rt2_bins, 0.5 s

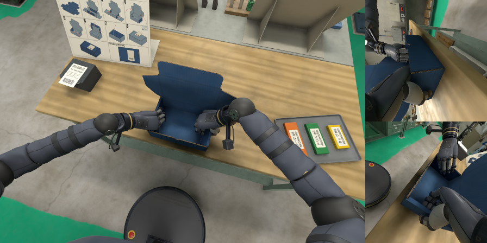R 490 -90 887, -1 -17 -98, 0 98 -17, 24, tips 15 27 124, 21 66 124, 4 66 124, -13 66 121, -27 67 109. L 506 130 879, 72 -1 -70, 1 100 0, 4, tips 15 -37 124, 20 -55 125, 4 -56 125, -12 -57 121, -27 -56 109. Base. Camera 254 -60 1527, 37 11 -92, 28 -96 -1

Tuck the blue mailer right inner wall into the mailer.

0 128 126 126 114 127 128 255 130 153 120 127 116 126 128 120 127 128 120 128 127 122 128 128 128 128 128 128 128 255 128 128 128 128 127 128 128 128 128 128 128 128 128 128 128 128 128 128
